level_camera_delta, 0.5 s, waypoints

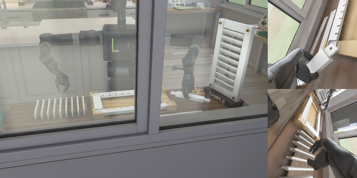R -454 746 1478, -4 91 -42, 99 0 -10, 23, tips 15 28 124, 24 65 125, 7 66 125, -10 40 66, -22 39 59. L 358 773 1467, 23 96 -16, 39 6 92, 43, tips 16 -19 124, 23 -77 125, 6 -77 125, -10 -43 56, -22 -42 51. Base. Camera 1653, 1 45 89, 100 -1 0

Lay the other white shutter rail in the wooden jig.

R500500500500500500501t500500500i501500500m500500500r500500500l500500500 L440502542496543503485t504458485i498522495m500522493r500500500l501501501
